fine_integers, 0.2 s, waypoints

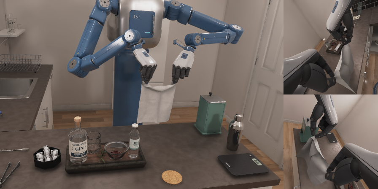R 517 -33 333, -7 -5 -100, 76 65 -8, 0, tips 21 55 178, 24 75 179, 9 63 91, -15 60 81, -31 59 74. L 515 164 331, -14 -3 -99, -77 64 9, 0, tips 21 -57 176, 24 -78 177, 9 -63 92, -15 -60 82, -31 -58 74. Camera 1937 -421 797, -91 24 -35, 23 97 7
51722,-3305,33291,-12981,-28147,1167,0,2080,5530,17751,2369,7479,17890,901,6291,9119,-1456,5963,8148,-3087,5867,7401,51497,16369,33079,12840,-27176,-517,0,2148,-5713,17584,2370,-7828,17710,897,-6322,9167,-1457,-6001,8183,-3067,-5833,7396

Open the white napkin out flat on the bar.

51724,-3307,33291,-12980,-28146,1168,4,2208,6526,17472,2501,6582,17619,900,6269,9118,-1435,5982,8159,-3031,5863,7400,51490,16369,33082,12840,-27175,-518,0,2142,-5955,17518,2347,-7587,17648,889,-6320,9152,-1482,-6029,8169,-3000,-5835,7373
